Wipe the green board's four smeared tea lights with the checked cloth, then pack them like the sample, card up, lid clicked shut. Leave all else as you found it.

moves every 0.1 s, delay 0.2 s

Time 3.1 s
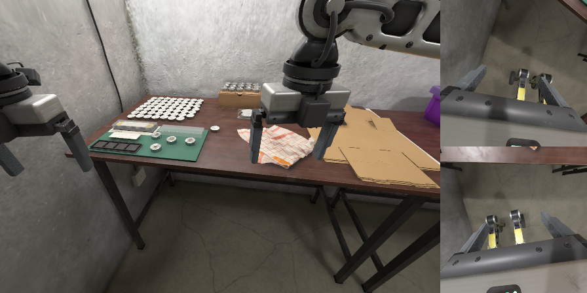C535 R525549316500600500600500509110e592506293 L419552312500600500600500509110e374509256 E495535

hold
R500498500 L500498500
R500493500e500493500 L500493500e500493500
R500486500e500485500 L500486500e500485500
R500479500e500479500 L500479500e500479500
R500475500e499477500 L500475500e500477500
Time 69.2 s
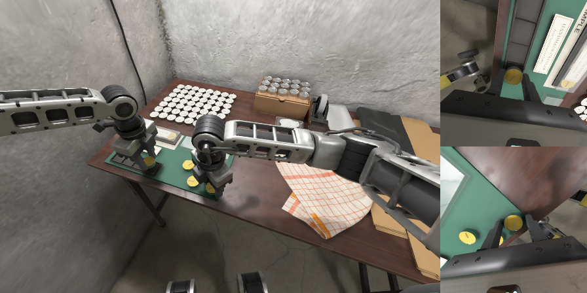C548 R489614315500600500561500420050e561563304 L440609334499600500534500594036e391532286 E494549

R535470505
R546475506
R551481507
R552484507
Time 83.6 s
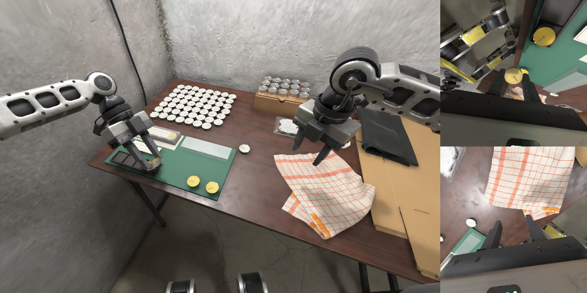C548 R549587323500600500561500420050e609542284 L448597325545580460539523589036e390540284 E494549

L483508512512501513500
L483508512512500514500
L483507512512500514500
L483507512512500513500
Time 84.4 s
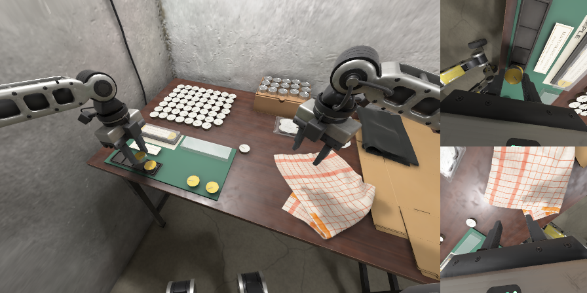C548 R549587323500600500561500420050e609542284 L435603334511599490534506594036e387533283 E494549

L494517504504500504500
L498513501501500502500
hold
hold
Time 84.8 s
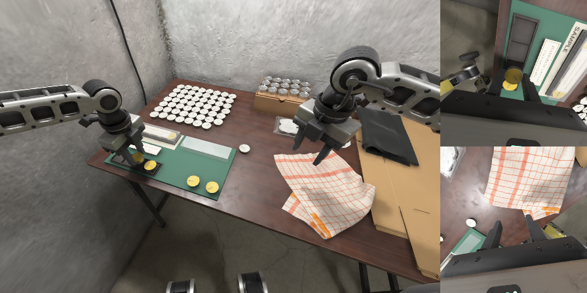C548 R549587323500600500561500420050e609542284 L430609337500600500534500594036e388535283 E494549

hold
L500506500
L500512500
L501513499
L501509500501500500510
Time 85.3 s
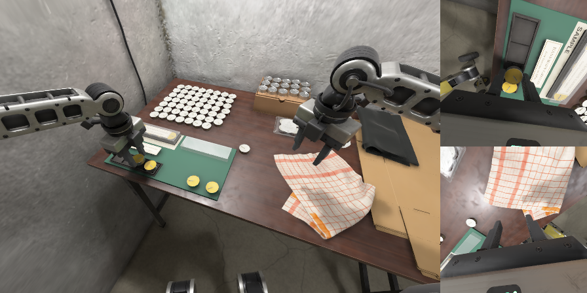C548 R549587323500600500561500420050e609542284 L431612337500600500534500594036e388536283 E494549

L500504500
hold
hold
L500498500
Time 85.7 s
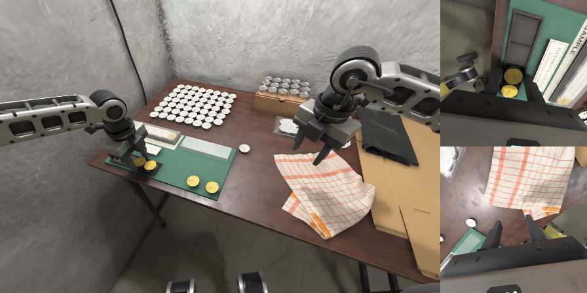C548 R549587323500600500561500420050e609542284 L431614337500600500534500594046e388537283 E494549

L502490499e500491502
L507481497500500500506e499488501
L521480492
L535485487
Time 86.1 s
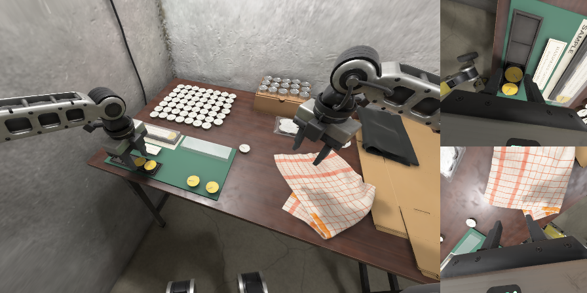C548 R549586323500600500561500420050e609542284 L432610336500600501534499594048e388534283 E494549

L544493484
L547498483
L548500481e522501517
L547500481e524501517
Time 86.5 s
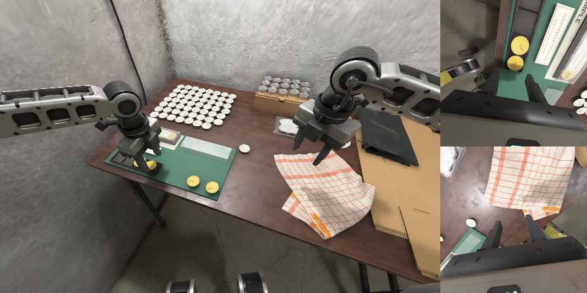C548 R549587323500600500561500420050e609542284 L449606330500600501534500594052e393534288 E494549

L546500483e527503517
L543500484e528503516
L535500487
L524500490
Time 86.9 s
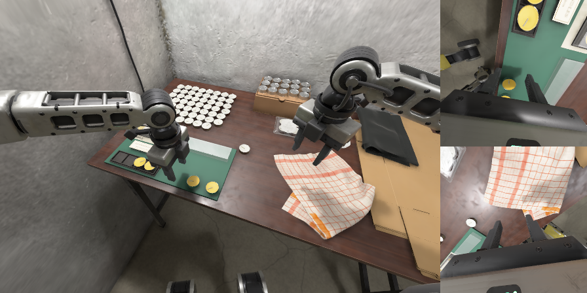C548 R549587323500600500561500420050e609542284 L469606323500600500534500594052e404535295 E494549

L512500495
L504500498
hold
hold
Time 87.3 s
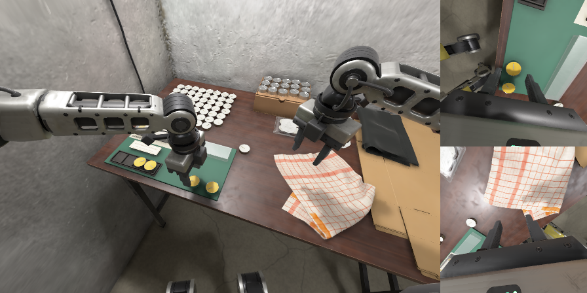C548 R549587323500600500561500420050e609542284 L475606320500600500534500594052e409535297 E494549

L499507500
L499514500
L499518501499500500500
L500517501
L500513500
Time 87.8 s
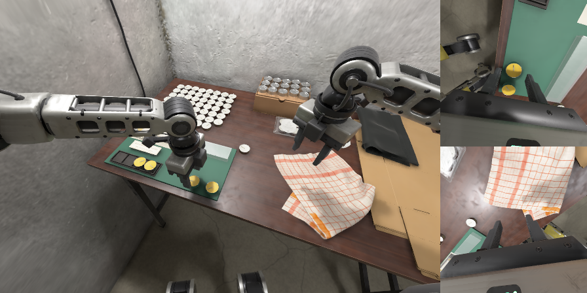C548 R549587323500600500561500420050e609542284 L475610320500600500534500594052e409538297 E494549

L500508500
hold
hold
L500500500500500500482
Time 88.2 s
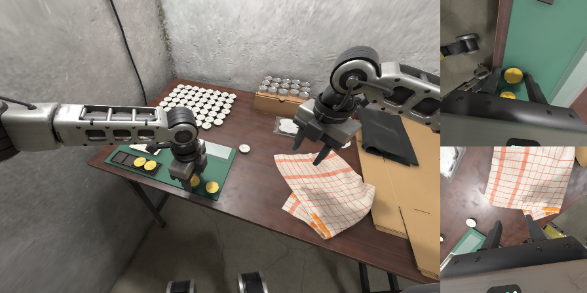C548 R549587323500600500561500420050e609542284 L475614320500600500534500594052e410540297 E494549

hold
hold
L500500500500500500496
hold
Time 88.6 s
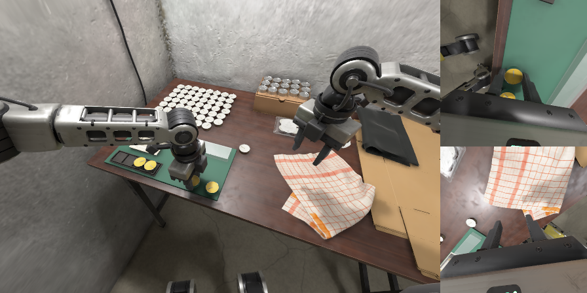C548 R549587323500600500561500420050e609542284 L475615320500600500534500594035e410540297 E494549

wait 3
L497490501
L492480502
L478480508
L464487514e473486488
L455494517
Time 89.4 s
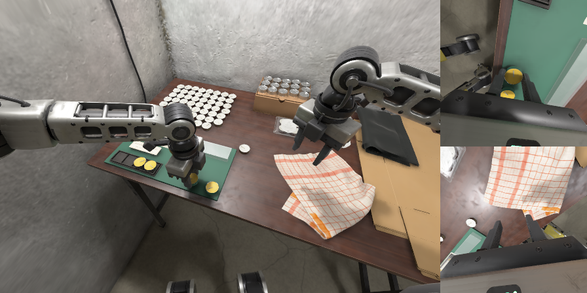C548 R549587323500600500561500420050e609542284 L473611321500600500534500594035e408538296 E494549

L453497518
L452499518
L452500518
L452500518
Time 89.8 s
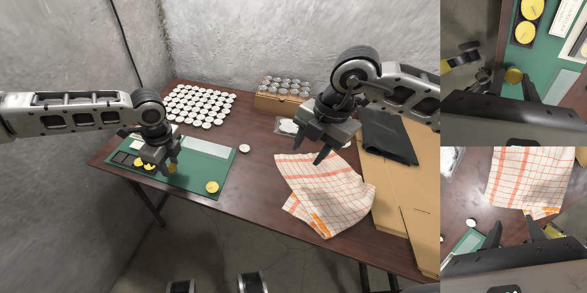C548 R549586323500600500561500420050e609542284 L454607328500600499534500594035e394534288 E494549

L452499518e484496486
L453499518e487495488
L457500517e490498490
L468506512e495501495
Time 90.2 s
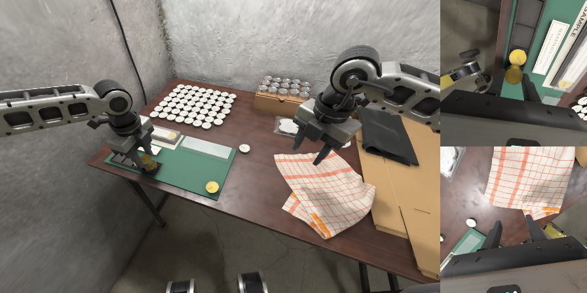C548 R549587323500600500561500420050e609542284 L433607336500600499534501594035e387533282 E494549

L481510507
L492507503
hold
L500500500501500500500
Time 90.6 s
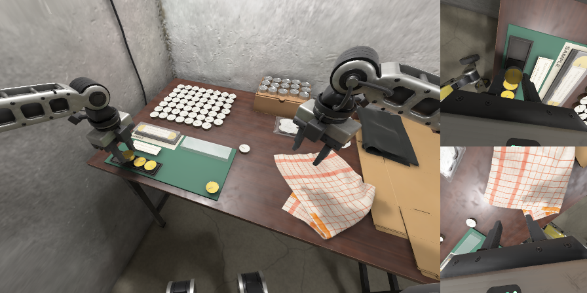C548 R549587323500600500561500420050e609542284 L421609340500600499534501594035e386534281 E494549

hold
hold
L501506500
L501512500
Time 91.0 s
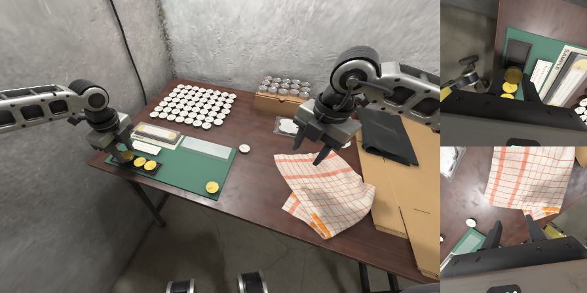C548 R549587323500600500561500420050e609542284 L421609340500600500534500594035e386534281 E494549

L501513500
L500508500500500500510
L500504500
hold
